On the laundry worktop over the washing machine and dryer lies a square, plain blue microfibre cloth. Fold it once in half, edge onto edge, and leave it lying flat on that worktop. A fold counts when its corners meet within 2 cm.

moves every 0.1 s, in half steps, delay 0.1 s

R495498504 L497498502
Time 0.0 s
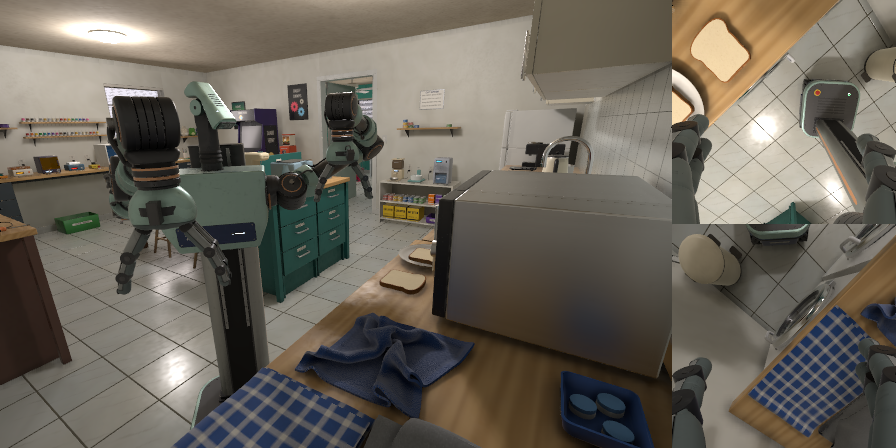C516 R436554368500600500597500523126t500425646i512574647m488574647e390522428 L503544478500600500402500478126t500575645i512426647m488426647e523513550

R495496504 L497494502
R495488504e500490500 L497486502e500488497
R495476504e502480499 L497476502e505480496
R497466502e502470499 L498466501e505470496
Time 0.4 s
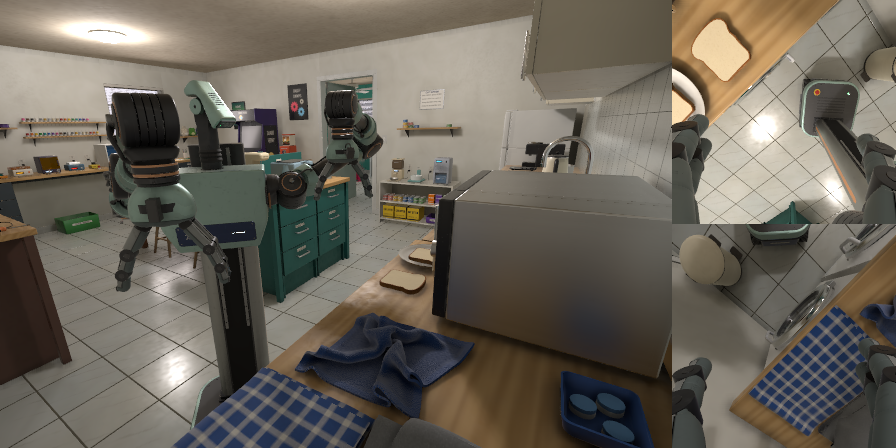C516 R436551368500600500597500523126t500425646i512574647m488574647e390519428 L502542478500600500402500478126t500575645i512426647m488426647e523510550

R497458502e500460500 L498458501e499456498
R495450504e500450503 L497448502e490444503
R495444504e498446504 L497442502e485436506
R495446504e498450501 L496446501e490442503
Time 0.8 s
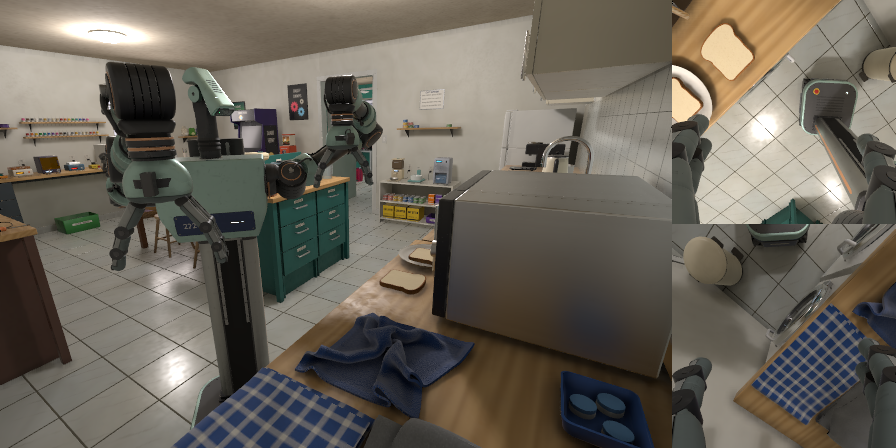C516 R436541368500600500597500523126t500425646i512574647m488574647e390509428 L503531478500600501403500478126t500575645i512426647m488426647e521498551

R497448502e500454500 L496450501e496448501
R498452501e500454500 L498452501e502456499
R498454501e500456500 L498454501e503458498
R497452502e500454500 L497452502e499454498
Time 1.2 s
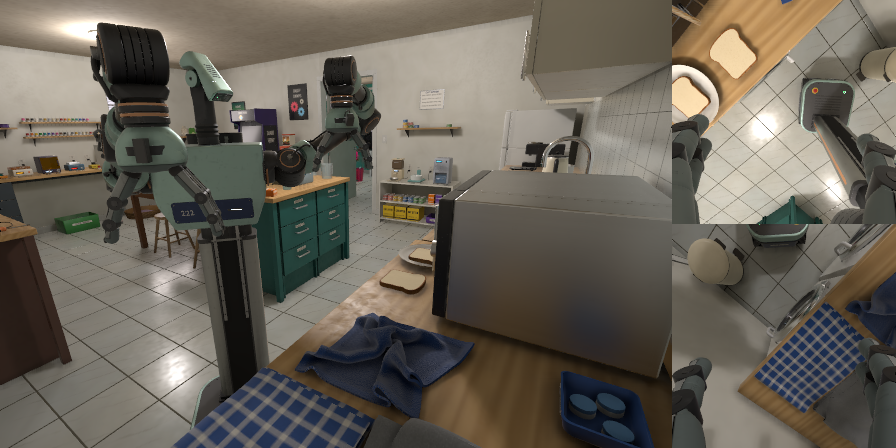C516 R436531368500600500597500523126t500425646i512574647m488574647e390499428 L503521478500600501403500478126t500575645i512426647m488426647e521488551

R495452504e500454500 L495452504e497454500
R495452504e500454500 L497452502e502456499
R495452504e500454500 L497452502e500454497
R497454502e500456500 L498454501e502456499
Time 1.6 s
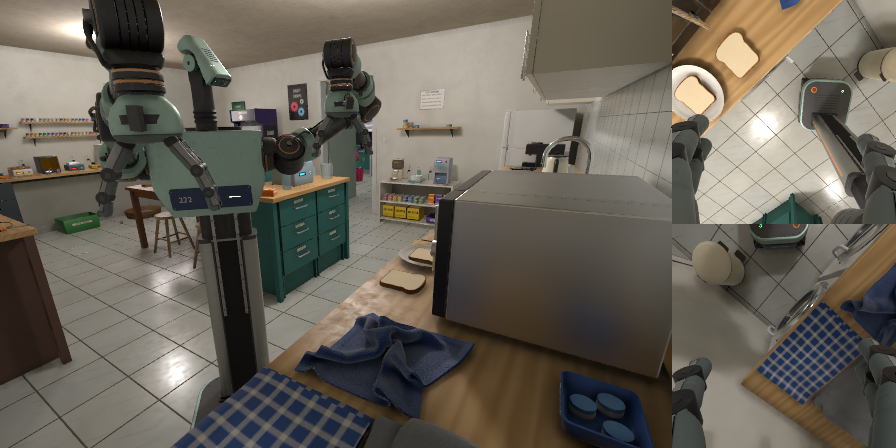C516 R436521368500600500597500523126t500425646i512574647m488574647e390489428 L503511478500600500402500478126t500575645i512426647m488426647e521478551

R497454502e500456500 L497454502e502456499
R497452502e500456500 L497452502e499454498
R497452502e500454500 L497452502e499452498
R495452504e500456500 L497452502e499454498
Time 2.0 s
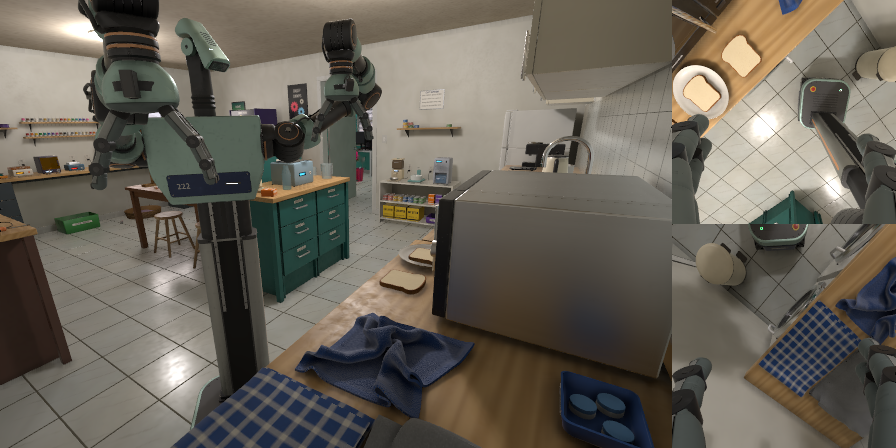C516 R436511368500600500597500523126t500425646i512574647m488574647e390479428 L503501478500600501403500478126t500575645i512426647m488426647e521468551

R495454504e500456500 L497454502e505458496
R497464502e502464499 L497464502e516474491
R497476502e502476496 L497476502e517488490
R498486504 L498486501e508492494
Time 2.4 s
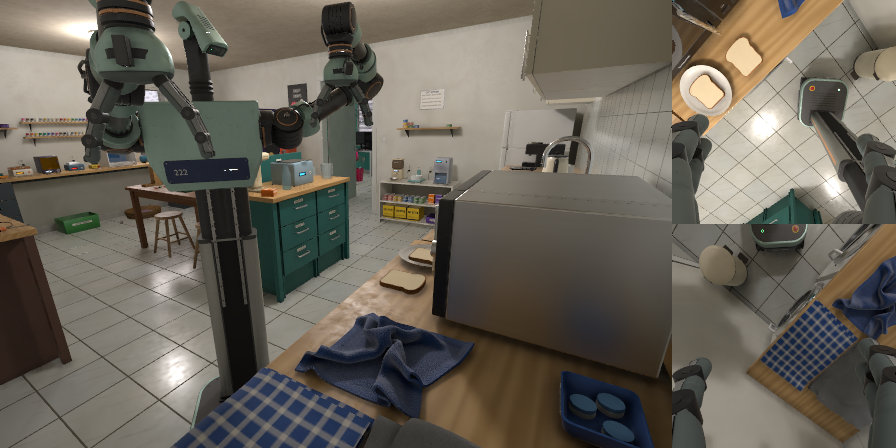C516 R436503368500600500597500523126t500425646i512574647m488574647e390471428 L502494478500600500402500478126t500575645i512426647m488426647e523462550

hold
R494498505
hold
hold
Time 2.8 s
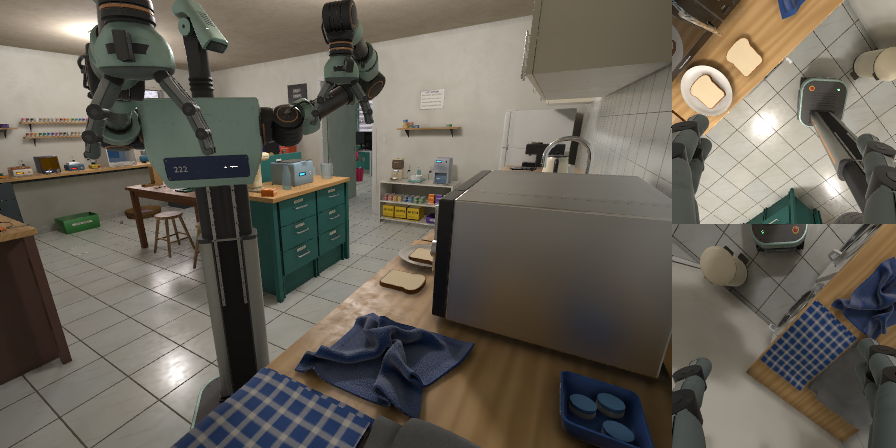C516 R436503368500600500597500523126t500425646i512574647m488574647e390470428 L503493478500600500402500478126t500575645i512426647m488426647e523462550

hold
L498498501
L499500496498498501500
L502502489496496501500
L506506478492494503500
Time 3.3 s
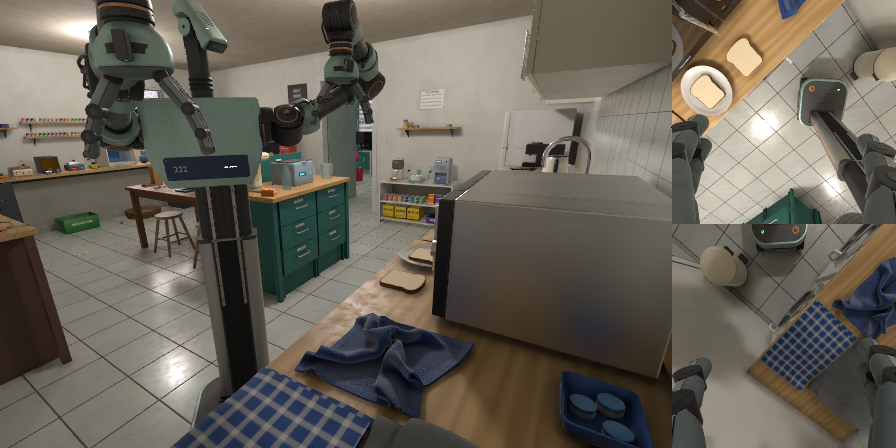C516 R436503368500600500597500523126t500425646i512574647m488574647e390470428 L503493478499600500403500477126t500575645i512426647m488426647e524462550

L509510468491494504500
L512514459488490507500
L514518448486486508500
L513522440484484512500
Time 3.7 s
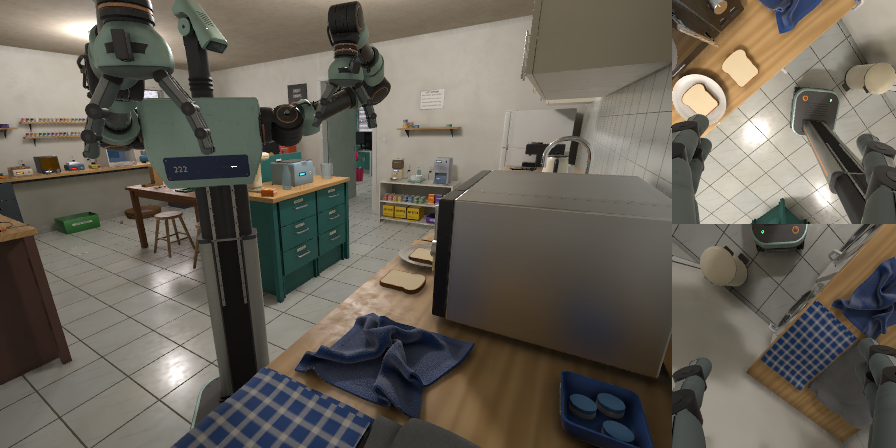C516 R436503368500600500597500523126t500425646i512574647m488574647e390470428 L505496469495600492405493471126t500575645i512426647m488426647e530470543

L512526436483482515500
L512528432483480515500
L509532428485478516500e524566452
L505534429484478519500e524582445
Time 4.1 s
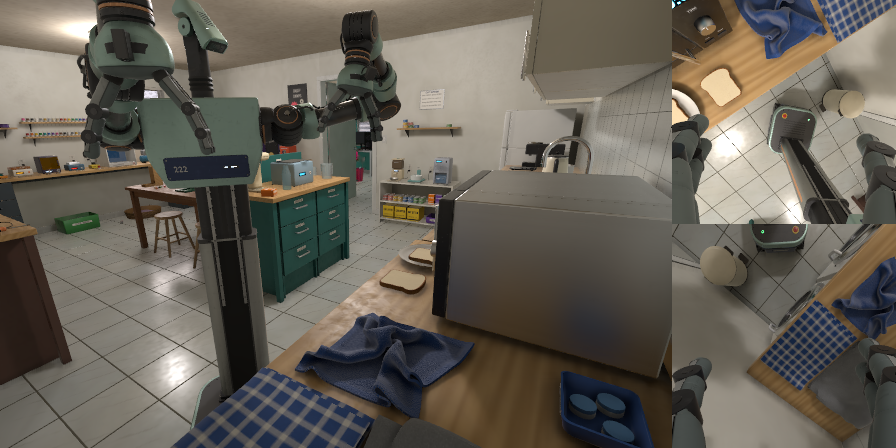C516 R436503368500600500597500523126t500425646i512574647m488574647e390470428 L509503454486597480411479459126t500575645i512426647m488426647e537483533

L503536426484476522500e518588444
L502538429487474522500e510580450
L496540431489474523500e505580449
L494538438491476522500e498574454
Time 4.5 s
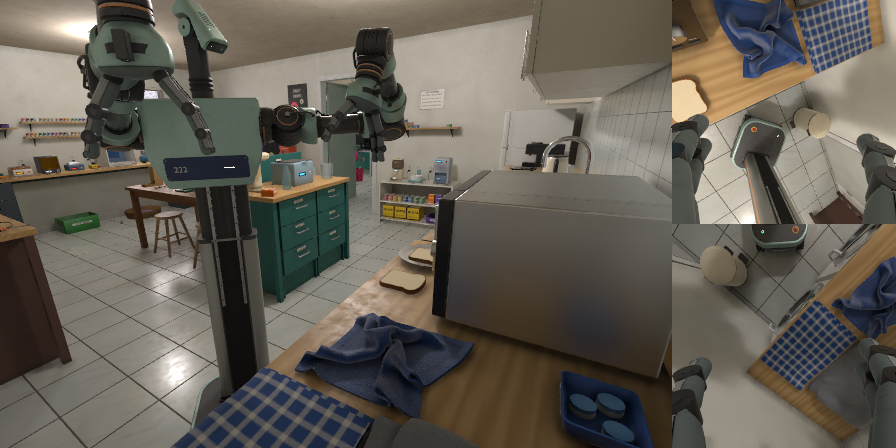C516 R436503368500600500597500523126t500425646i512574647m488574647e390470428 L509511437475591467425460447126t500575645i512426647m488426647e540501521

L491536444493478520500e493570458
L492534452494480519500
L491528462496482515500
L492524469497486512500
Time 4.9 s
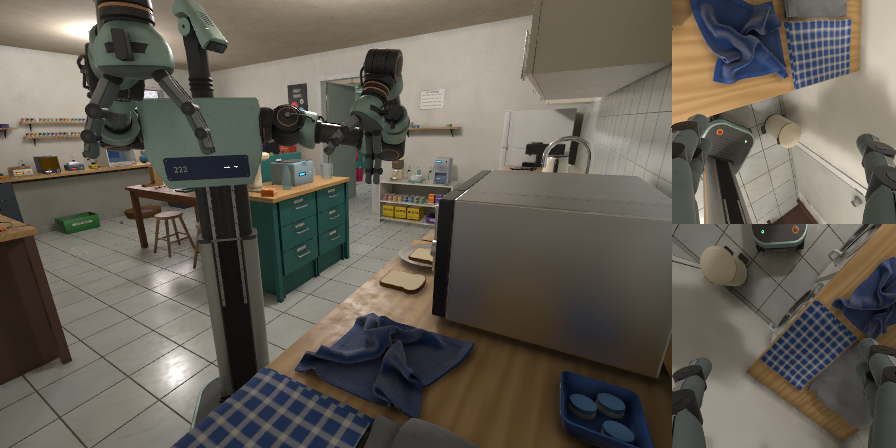C516 R436503368500600500597500523126t500425646i512574647m488574647e390470428 L508519425467585459441448438126t500575645i512426647m488426647e538514514

L492518476497490510500
L495510486499492506500
L495502496500496503500
hold
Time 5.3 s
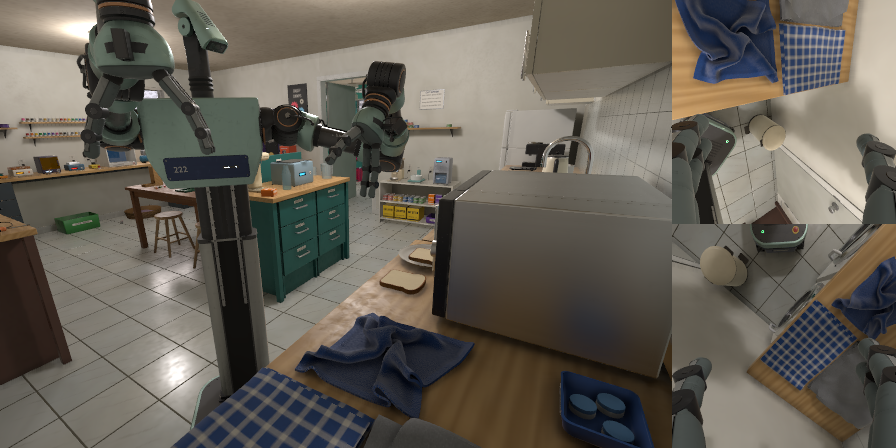C516 R436503368500600500597500523126t500425646i512574647m488574647e390470428 L507523420465583456449444435126t500575645i512426647m488426647e537519511

hold
L498498504
hold
hold
hold
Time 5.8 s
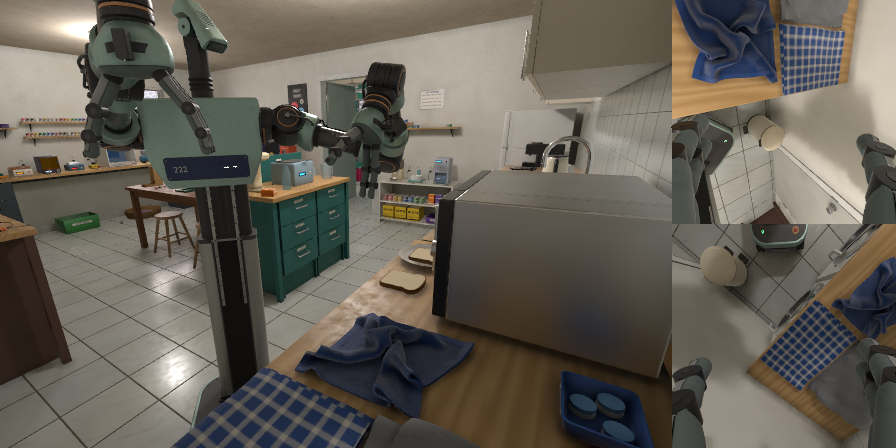C516 R436502368500600500597500523126t500425646i512574647m488574647e390470428 L507523420465582456449443435126t500575645i512426647m488426647e537519511

L494496505
hold
L496496505
hold
hold
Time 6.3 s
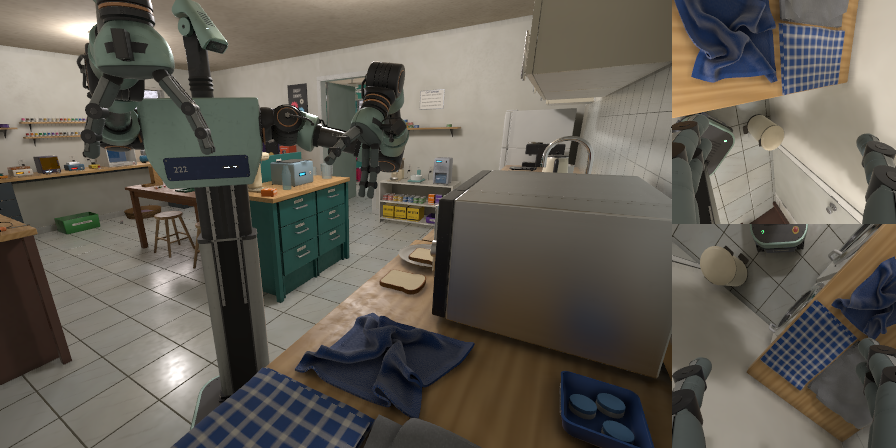C516 R436502368500600500597500523126t500425646i512574647m488574647e390470428 L506523420465582456449443435126t500575645i512426647m488426647e537518512

L493510488497494510500t500497500i500504500m500504500
L488524467495484524500t500488500i500512500m500512500
L483542443491472542500t500488500i500512500m500512500
L481556424486462555500t500490500i500511500m500511500
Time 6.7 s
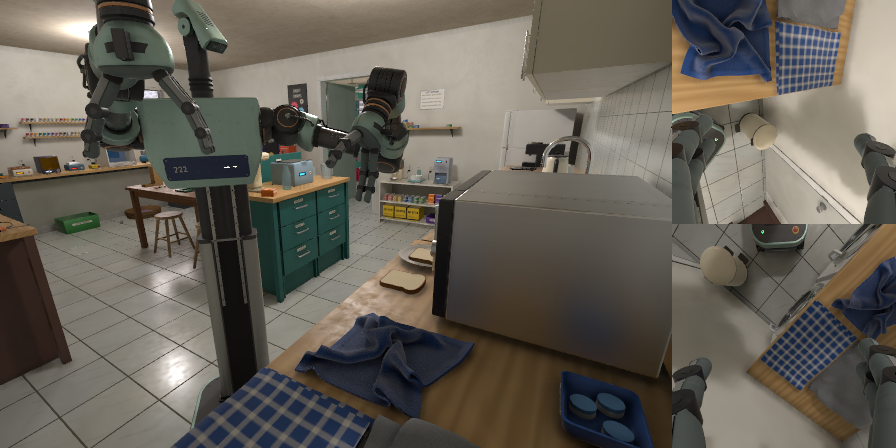C516 R436502368500600500597500523126t500425646i512574647m488574647e390470428 L505526415459577451462437433116t500567646i512434647m488434647e536523512

L487562415484456566500t500493500i500511500m500511500
L493562413483450575500t500494500i500511500m500511500
L506558421480446577500t500494500i500511500m500511500
L518554427478442578500t500494500i500511500m500511500
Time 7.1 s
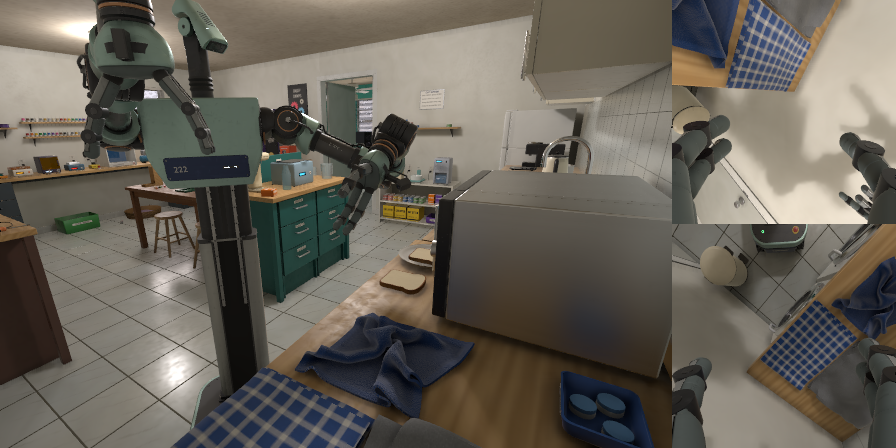C516 R436503368500600500597500523126t500425646i512574647m488574647e390470428 L502539396448546428521425437093t500558646i512448647m488448647e528539515

L536548438478440578500t500493500i500511500m500511500
L551544445475436581500t500492500i500511500m500511500
L565540457474434579500t500491500i500512500m500512500
L571536468476436572500t500491500i500510500m500510500
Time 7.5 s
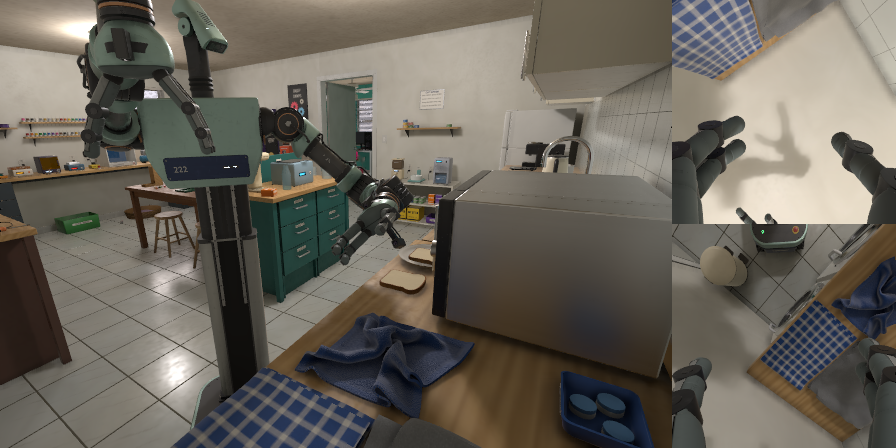C516 R436502368500600500597500523126t500425646i512574647m488574647e390470428 L512548382471507405581448471072t500549646i512461647m488461647e513556516

L554526482484454552500t500491500i500505500m500505500
L531512495490474527500t500491500i500503500m500503500
L522506499493484518500
L517504500495486516500t500495499i500506499m500506499
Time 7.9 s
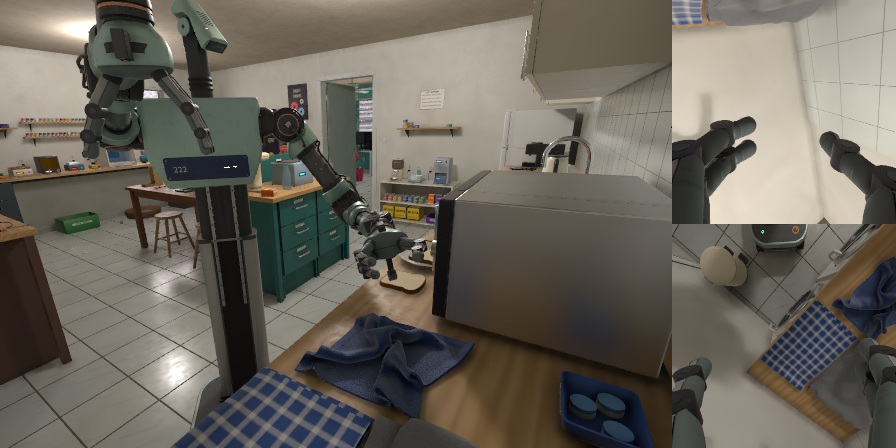C516 R436503368500600500597500523126t500425646i512574647m488574647e390470428 L523553378500492400597478502054t500538646i512468647m488468647e505563514

L517504500495486514500i500501500m500501500
L514506499495486514500t500495499i500503499m500503499
L514506499495488514500t500497500i500498500m500498500
L516504498495486514500
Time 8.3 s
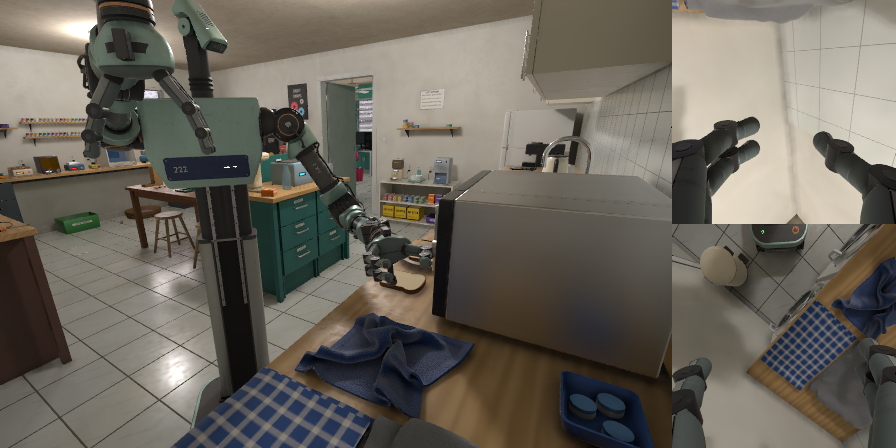C516 R436502368500600500597500523126t500425646i512574647m488574647e390470428 L527555378511489401599489512045t500533645i512471646m488471646e502565513

L516506498496486515500
L516508498496486515500
L537516500490472530500
L567534500485450553500
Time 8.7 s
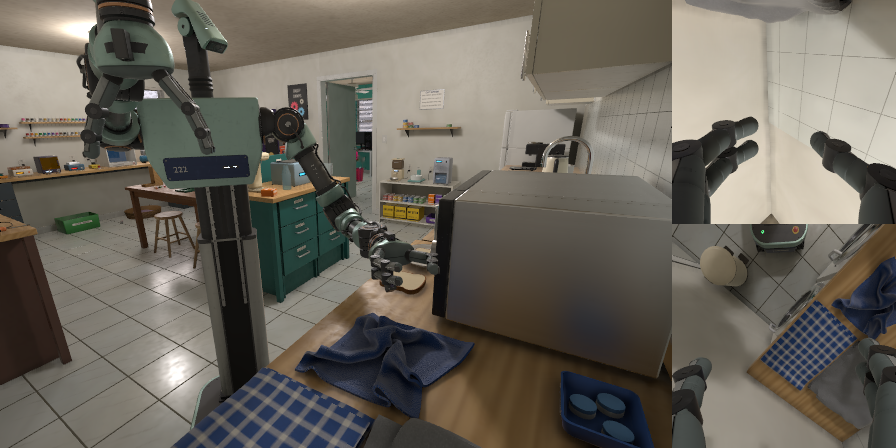C516 R436502368500600500597500523126t500425646i512574647m488574647e390470428 L532557377523488403597501523046t500532645i512469646m488469646e498567510

L583550501481436571500
L581560502485432578500
L574560503489432580500
L561558505493434582500
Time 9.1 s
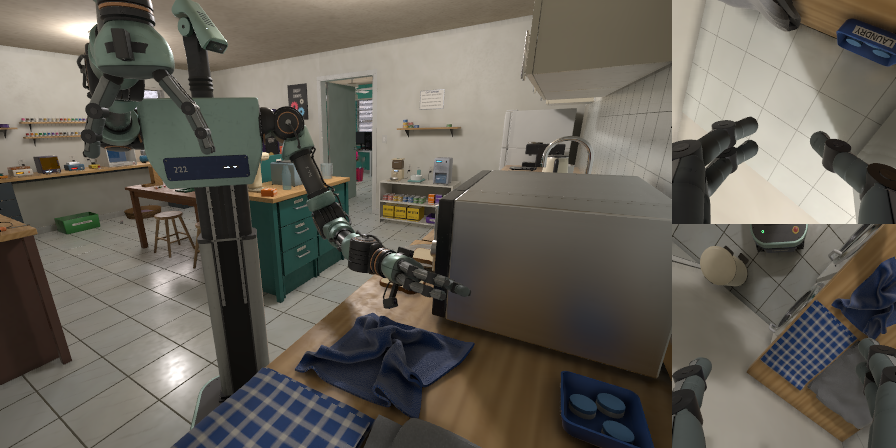C516 R436502368500600500597500523126t500425646i512574647m488574647e390470428 L549567377562498422571544555046t500532645i512469646m488469646e490569500

L549552509496436582500
L537546510501440582500
L527534517503446578500
L518524524505452571500
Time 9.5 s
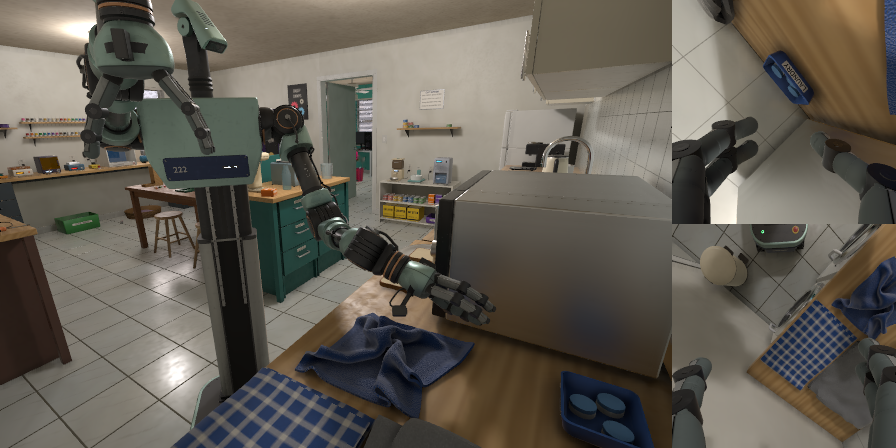C516 R436502368500600500597500523126t500425646i512574647m488574647e390470428 L561581379578547460495569572046t500532645i512469646m488469646e491560476

L511520524504460556500
L505520521504472542500
L502528516503486525500
L502532509502494509500
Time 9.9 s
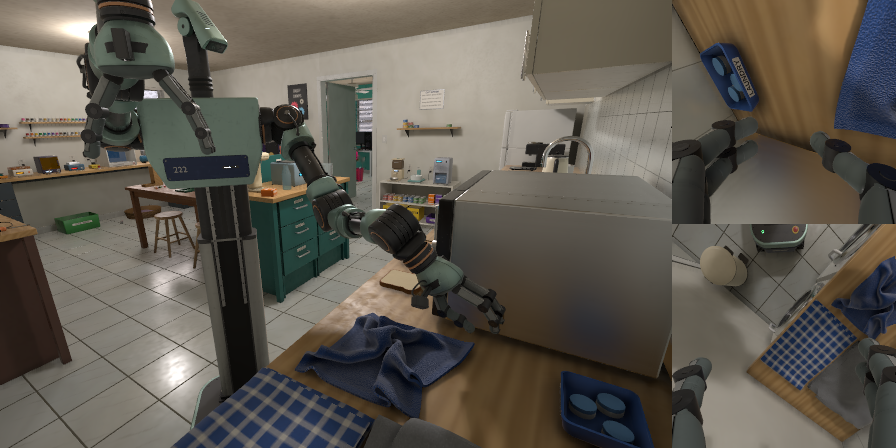C516 R436502368500600500597500523126t500425646i512574647m488574647e390470428 L564587384563575480453557568046t500532645i512469646m488469646e496551469

L498532504
L496524501
L496514501
hold
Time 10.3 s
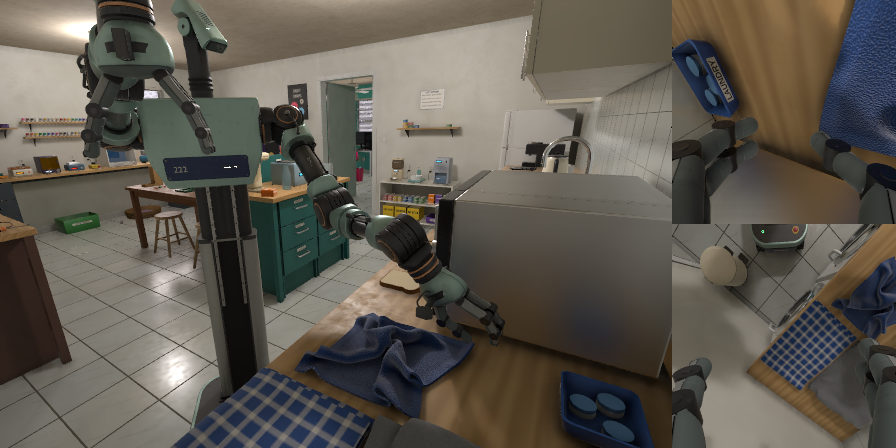C516 R436502368500600500597500523126t500425646i512574647m488574647e390470428 L564594384562577481451556567046t500532645i512469646m488469646e495551468

hold
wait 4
L500494503
hold
hold
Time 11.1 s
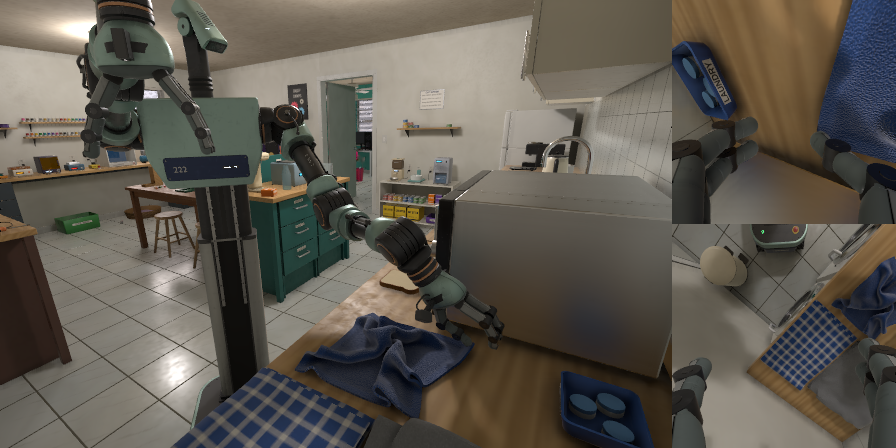C516 R436502368500600500597500523126t500425646i512574647m488574647e390470428 L564594384562576481451556567046t500532645i512469646m488469646e496551468

hold
L497500502
L496502505
L497506510498500501500
L500506510
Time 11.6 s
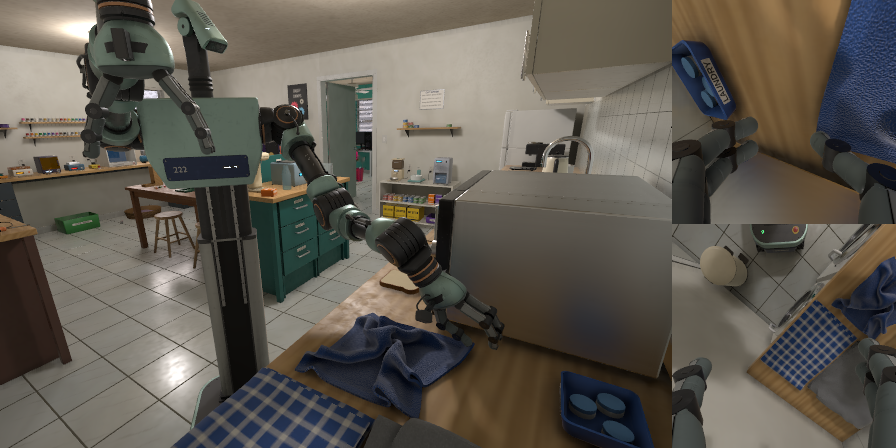C516 R436502368500600500597500523126t500425646i512574647m488574647e390470428 L564595385561577481451556567046t500532645i512469646m488469646e496552469

L499506508
L499504508
L498504507
L498504507
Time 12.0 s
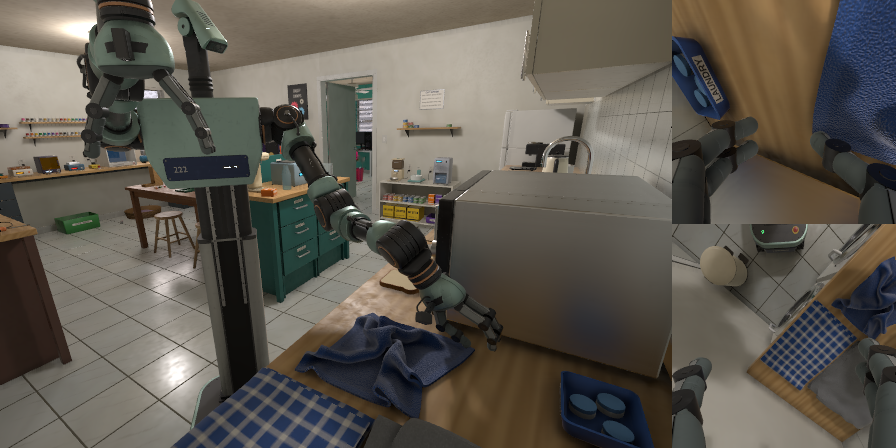C516 R436502368500600500597500523126t500425646i512574647m488574647e390470428 L564597386561577481451556567046t500532645i512469646m488469646e496552470

L496506505
L498508504
L497508502
L497508502
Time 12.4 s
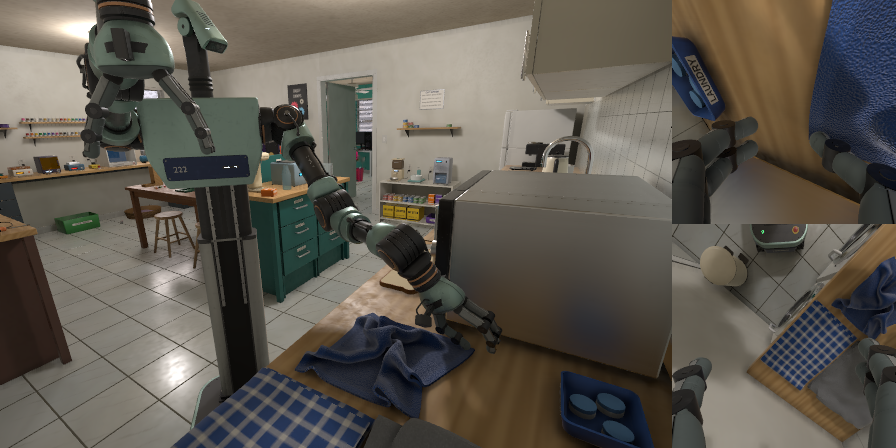C516 R436502368500600500597500523126t500425646i512574647m488574647e390470428 L564599386561577481451556567045t500531645i512469646m488469646e496553471

L498496501
L498494501
Lt500503501
hold
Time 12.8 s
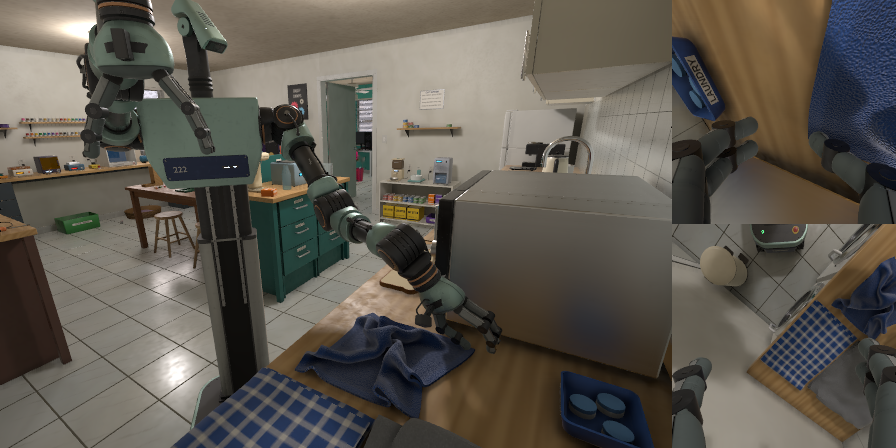C516 R436503368500600500597500523126t500425646i512574647m488574647e390470428 L564599386561577481451556567045t500531645i512469646m488469646e496553471

hold
Lt500502501
hold
L497500502
L504500502t500503500
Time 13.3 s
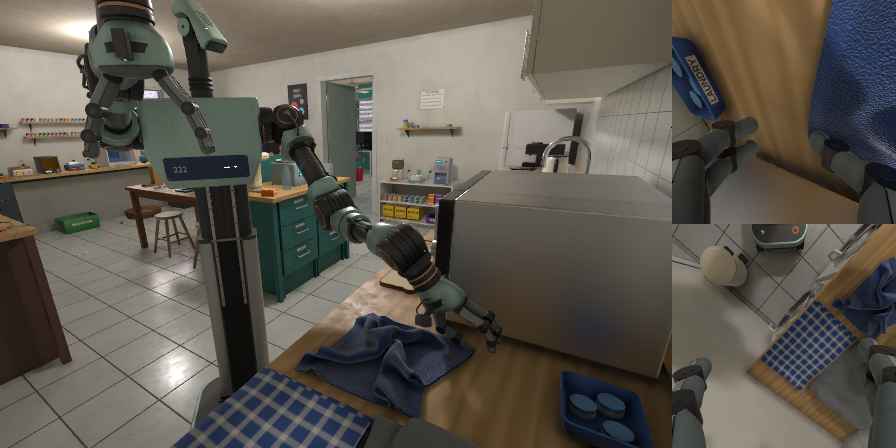C516 R436502368500600500597500523126t500425646i512574647m488574647e390470428 L564599386561577481451556567045t500531646i512469646m488469646e496553471

L514500502
L528500501
L540500500
L543500501
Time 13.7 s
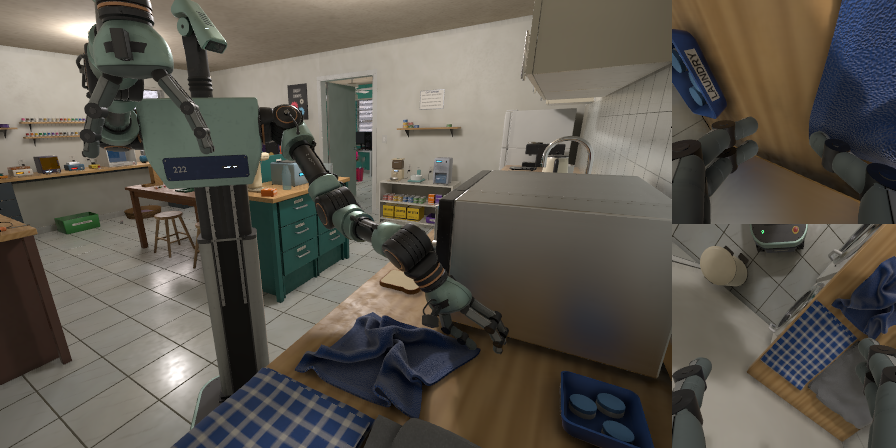C516 R436502368500600500597500523126t500425646i512574647m488574647e390470428 L570599386561577481451556567046t500532645i512469646m488469646e498549469

L536500501
L523498501
L510498503
hold
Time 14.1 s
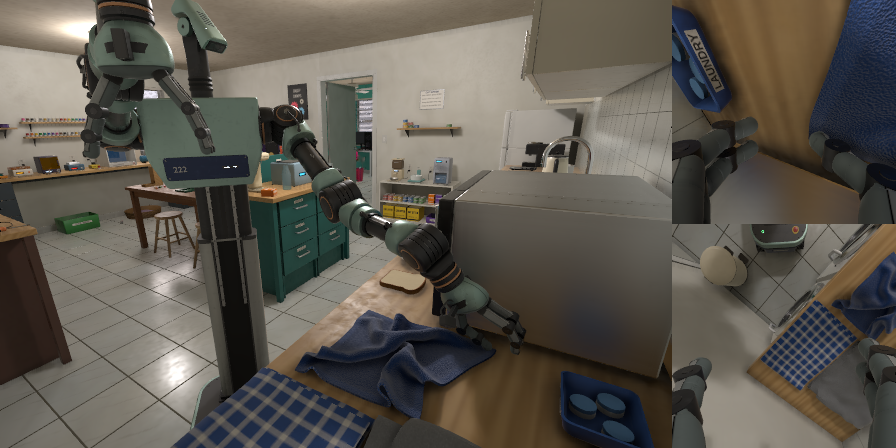C516 R436502368500600500597500523126t500425646i512574647m488574647e390470428 L575599386561577481451556567046t500532645i512469646m488469646e501546466

Lt500503501
L500500503
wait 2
L500484503
L495466506500500500500
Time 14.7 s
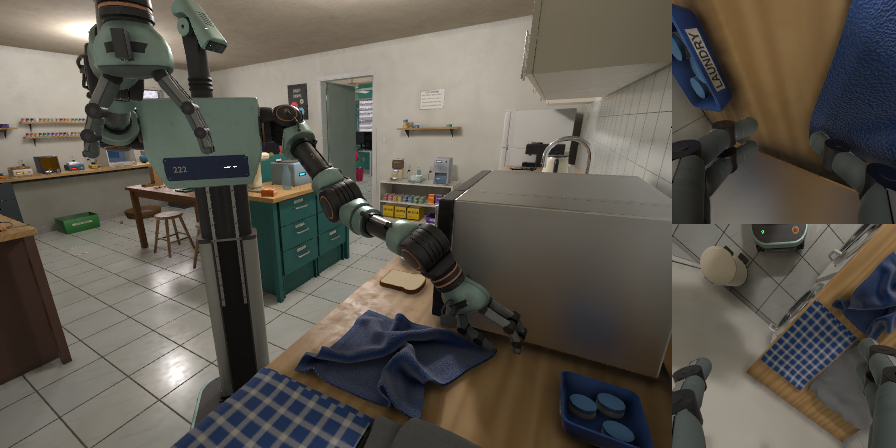C516 R436502368500600500597500523126t500425646i512574647m488574647e390470428 L575599386561577481451556567046t500532646i512469646m488469646e501545466

L475454516499500506500
L447452529500500513500t500499499
L427460542501502519500t500498499
L415470550501502522500
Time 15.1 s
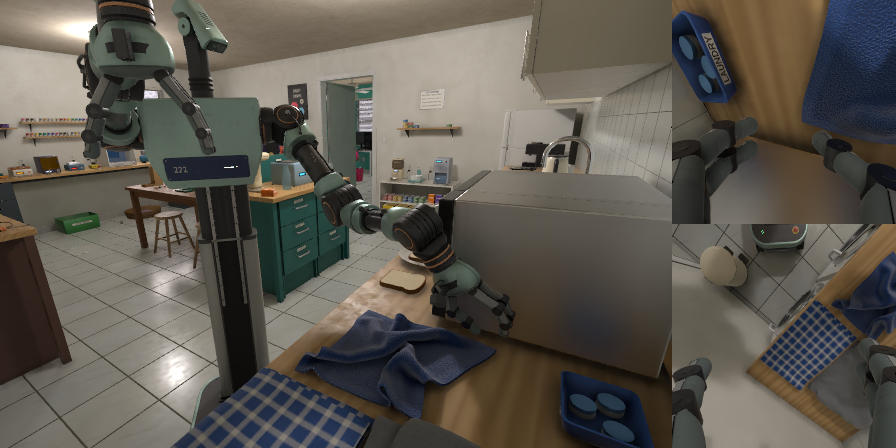C516 R436502368500600500597500523126t500425646i512574647m488574647e390470428 L566590391554582481447551567047t500533645i512469646m488469646e502552475

L409482552501502524500
L408490553501502524500
L409496552501502524500
L411504551502502526500
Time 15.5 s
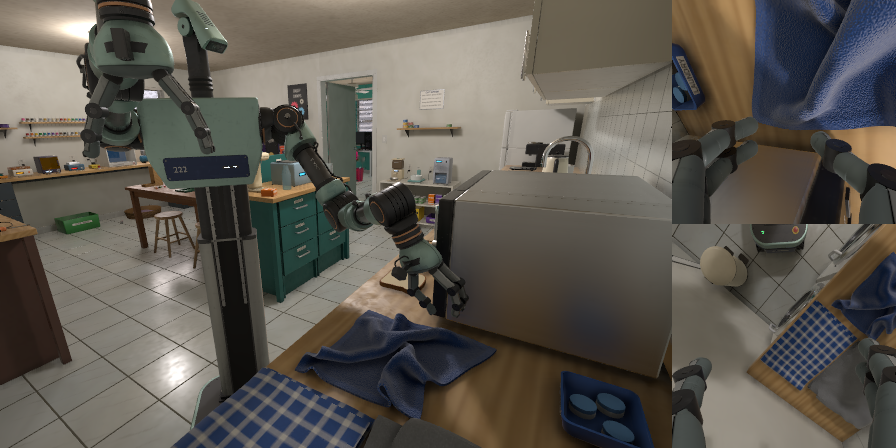C516 R436502368500600500597500523126t500425646i512574647m488574647e390470428 L547588402539590480440541569047t500533645i512469646m488469646e502559487

L411512551503502525500
L412518550502502523500
L419524545501502522500
L433528540500500520500
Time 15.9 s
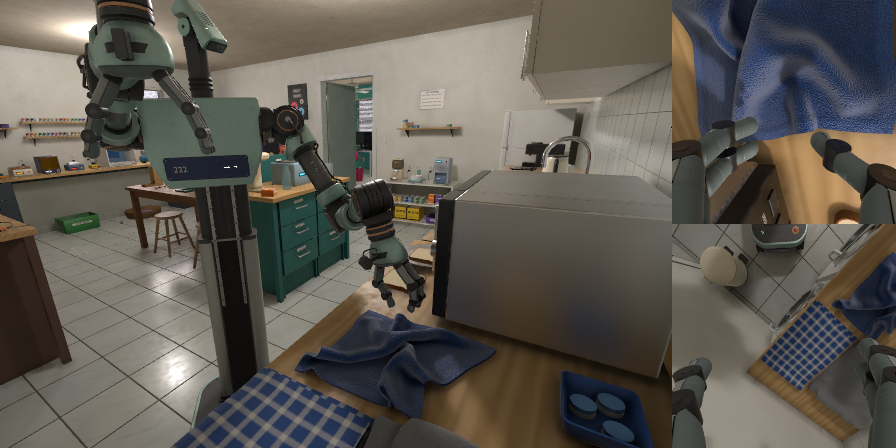C516 R436502368500600500597500523126t500425646i512574647m488574647e390470428 L529592413524595481436530570047t500533645i512469646m488469646e501563498

L457536527501500514500
L483542510
L494536502
L497524502
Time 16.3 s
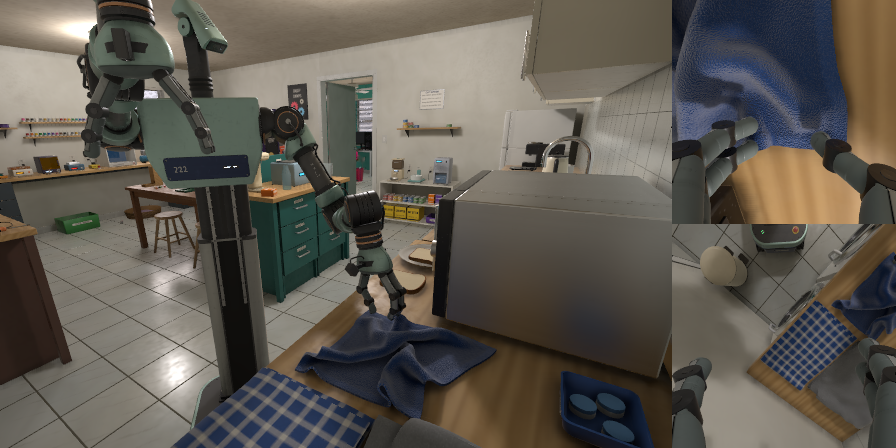C516 R436502368500600500597500523126t500425646i512574647m488574647e390470428 L523600416518597481434526570047t500533645i512469646m488469646e499565502

L499510518
L500502537
L505502554
L505502561t500502501
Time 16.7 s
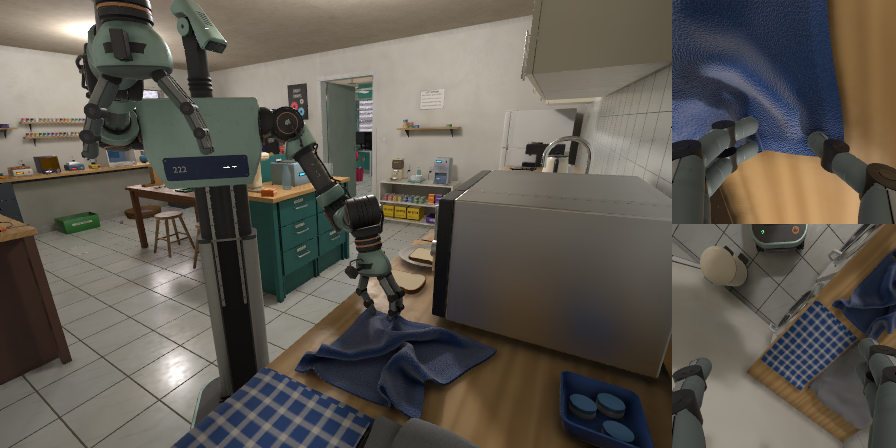C516 R436503368500600500597500523126t500425646i512574647m488574647e390470428 L523601422518597481434526570043t500530644i512469646m488469646e503564510

L504500556t500503501
L503500548t500504502
L500502530t500505502
Lt500506502
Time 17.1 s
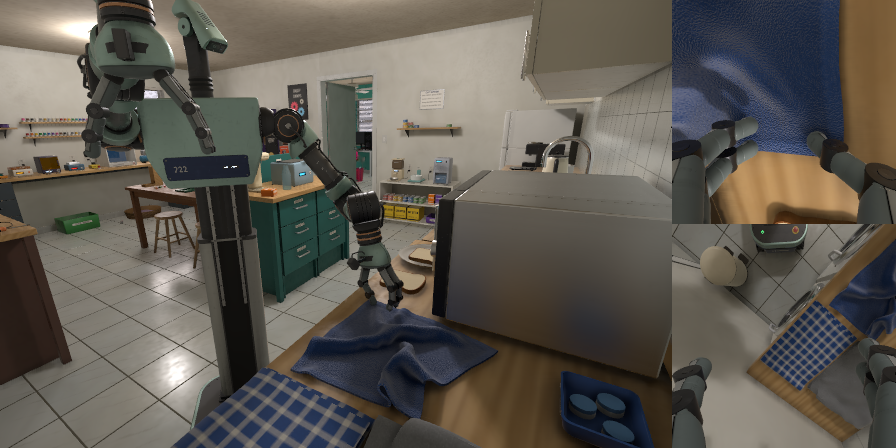C516 R436502368500600500597500523126t500425646i512574647m488574647e390470428 L524601431518597481434526570043t500529645i512469646m488469646e510559521

L498502504
Lt500507501
L500500503t500508501
L498484504
